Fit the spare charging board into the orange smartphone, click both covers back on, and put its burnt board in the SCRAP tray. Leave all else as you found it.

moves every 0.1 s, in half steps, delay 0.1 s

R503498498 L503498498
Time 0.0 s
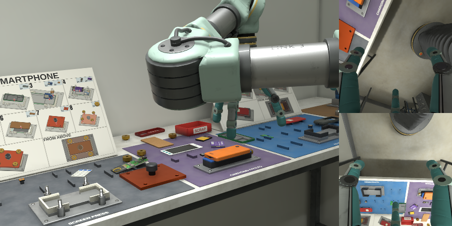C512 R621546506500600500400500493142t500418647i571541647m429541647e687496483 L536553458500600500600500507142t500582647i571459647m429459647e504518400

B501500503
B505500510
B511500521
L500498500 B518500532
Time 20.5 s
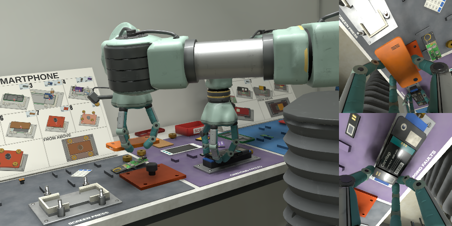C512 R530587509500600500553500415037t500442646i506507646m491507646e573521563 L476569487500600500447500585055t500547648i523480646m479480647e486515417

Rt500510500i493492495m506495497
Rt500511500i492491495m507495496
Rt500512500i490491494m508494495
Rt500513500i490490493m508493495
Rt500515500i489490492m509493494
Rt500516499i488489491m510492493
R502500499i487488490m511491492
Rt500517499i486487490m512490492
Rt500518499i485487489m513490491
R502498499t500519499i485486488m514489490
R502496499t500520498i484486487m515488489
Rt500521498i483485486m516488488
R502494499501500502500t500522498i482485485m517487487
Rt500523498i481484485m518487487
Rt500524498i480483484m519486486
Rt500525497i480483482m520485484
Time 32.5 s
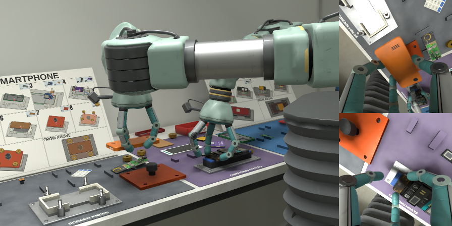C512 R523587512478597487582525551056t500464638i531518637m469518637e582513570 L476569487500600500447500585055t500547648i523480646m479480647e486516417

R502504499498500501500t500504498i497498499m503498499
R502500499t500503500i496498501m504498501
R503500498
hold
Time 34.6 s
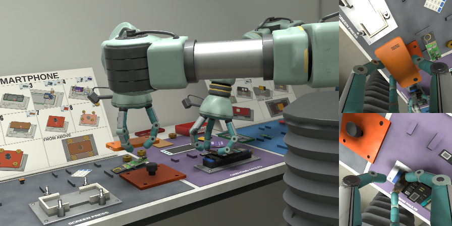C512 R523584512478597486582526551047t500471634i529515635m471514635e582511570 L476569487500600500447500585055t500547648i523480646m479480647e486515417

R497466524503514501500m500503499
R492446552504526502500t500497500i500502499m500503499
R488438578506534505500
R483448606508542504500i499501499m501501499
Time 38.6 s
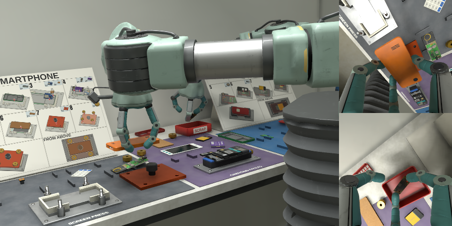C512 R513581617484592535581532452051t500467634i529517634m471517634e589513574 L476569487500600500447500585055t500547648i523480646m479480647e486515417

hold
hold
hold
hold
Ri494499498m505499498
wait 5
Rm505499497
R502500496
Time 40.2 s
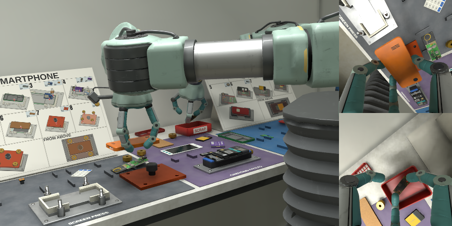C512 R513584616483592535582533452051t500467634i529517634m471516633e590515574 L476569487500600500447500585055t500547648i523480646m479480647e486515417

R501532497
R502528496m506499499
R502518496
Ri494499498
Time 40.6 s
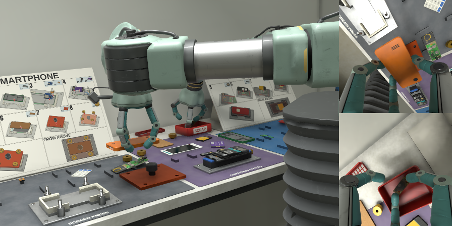C512 R513589616483592535582533452051t500467634i528517633m470516634e589518574 L476569487500600500447500585055t500547648i523480646m479480647e486515417

hold
hold
Rm507500498
Ri494499499
hold
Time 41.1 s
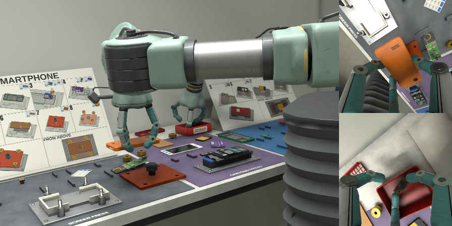C512 R513590616483592535582533452051t500467634i529517634m471517634e589519574 L476569487500600500447500585055t500547648i523480646m479480647e486515417

Rm507499498
Rt500498503i497501504m504501503
Rt500497504i498501504m504501504
Ri498501504m503501504
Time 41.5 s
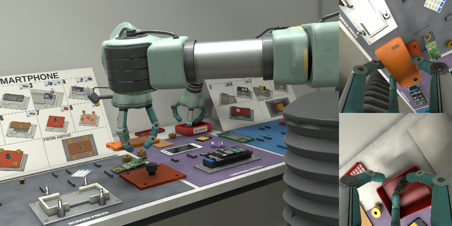C512 R513590616483592535582533452053t500465636i529518638m472518637e589519574 L476569487500600500447500585055t500547648i523480646m479480647e486515417

Ri499501502m502501502
Rm501500501
R503494498m500500501
Rt500499500i500500499m499500500
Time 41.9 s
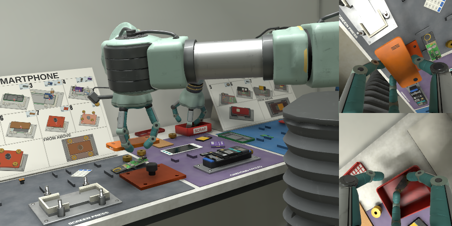C512 R513590616483592535582533452054t500464638i529519640m472519640e589519574 L476569487500600500447500585055t500547648i523480646m479480647e486515417

Ri501500499m498500499
R503492498i503500499m497500499
R502482496
R502470496
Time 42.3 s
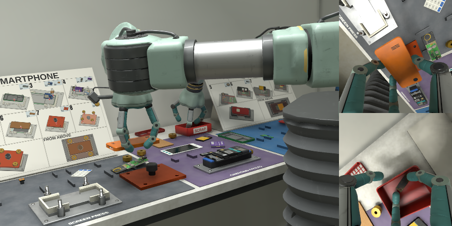C512 R513589616483592535582533452057t500463638i531519639m469519639e589518574 L476569487500600500447500585055t500547648i523480646m479480647e486515417

R502456496
R503450498
R503450498
R502458496
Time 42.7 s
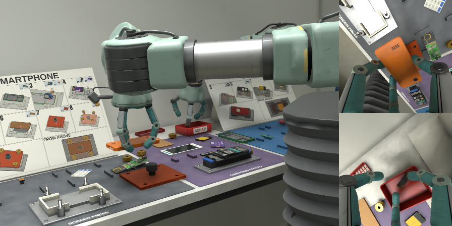C512 R513583616483592535581533452058t500463638i532519639m469519639e590515574 L476569487500600500447500585055t500547648i523480646m479480647e486515417

R502472496
hold
hold
hold
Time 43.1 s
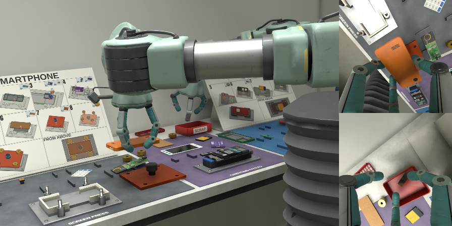C512 R513580616483592535582533452058t500463638i532519639m469519639e590513575 L476569487500600500447500585055t500547648i523480646m479480647e486515417

R499496496
R485496486
R469494473
R460484460500494500500
R463472450497488499500
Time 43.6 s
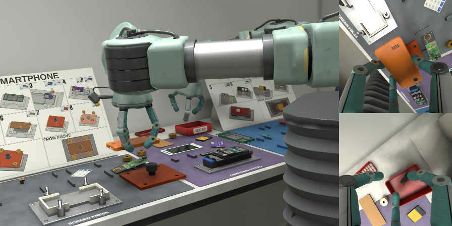C512 R510580614483592535582533453058t500463638i532519639m469519639e587513573 L476569487500600500447500585055t500547648i523480646m479480647e486515417

R500462440494476499500
R543460429493464500500
R587468418490454500500
R612480409488448501500
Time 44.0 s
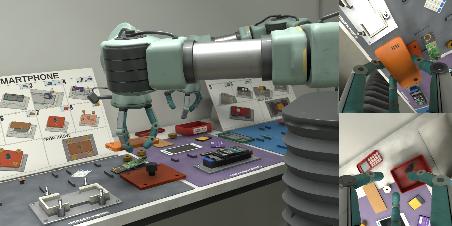C512 R512575604478593529588532465058t500463638i532519639m469519639e595508577 L476569487500600500447500585055t500547648i523480646m479480647e486515417

R626490411487446499500
R634494420487446499500e647492537
R643496436488444496500
R651498452488444496500
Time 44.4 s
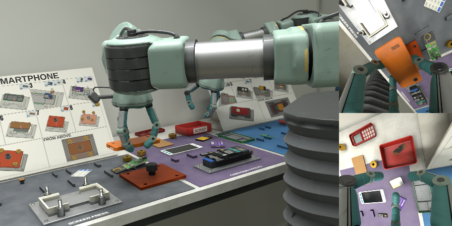C512 R531574592472595517595530489058t500463638i532519639m469519639e617507583 L476569487500600500447500585055t500547648i523480646m479480647e486516417

R656498463488444494500
R658498472488446494500
R656502473488446494500
R652512473488444494500
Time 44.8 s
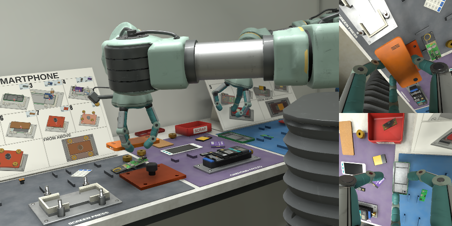C512 R554574587472596503595527515058t500463638i532519639m469519639e641508584 L476569487500600500447500585055t500547648i523480646m479480647e486516417

R632538473488446494500
R608566474491448494500
R575578478492460496500
R543572485495474496500
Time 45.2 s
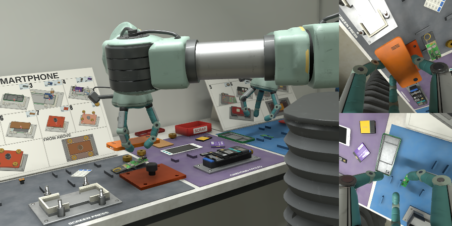C512 R573582583476597491588526539058t500463638i532519639m469519639e656512582 L476569487500600500447500585055t500547648i523480646m479480647e486516417

R520550491
hold
hold
hold
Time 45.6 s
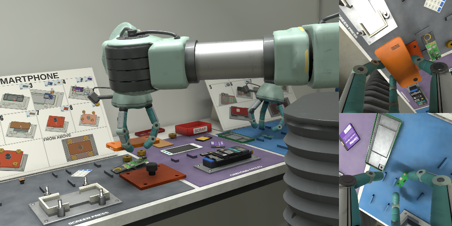C512 R575588582477597488586526543058t500463638i532519639m469519639e657514581 L476569487500600500447500585055t500547648i523480646m479480647e486516417

hold
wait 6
R499506498
R499516498500498500500
R498526497
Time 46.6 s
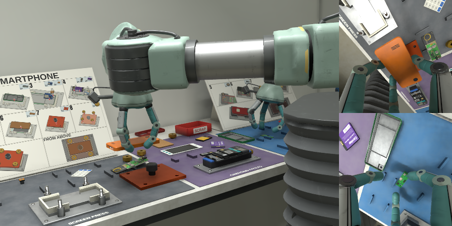C512 R575589582477597488586526543058t500463638i532519639m469519639e657514582 L476569487500600500447500585055t500547648i523480646m479480647e486516417

R498530497
R501526497
R501522497
hold
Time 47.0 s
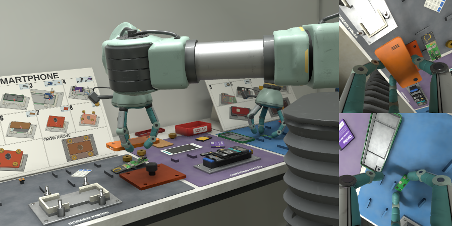C512 R575593582477597488586526544058t500463638i532519639m469519639e655515582 L476569487500600500447500585055t500547648i523480646m479480647e486516417

R501508497m499500500
hold
hold
hold
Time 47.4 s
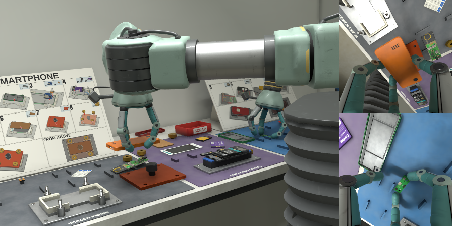C512 R575594582477597488586525544058t500463638i532518637m468518637e655515582 L476569487500600500447500585055t500547648i523480646m479480647e486516418

hold
Rt500502499i496498496m504498496e492498503
R501508497t500505494i496498495m505498495
Rt500504498i496498499m504498499
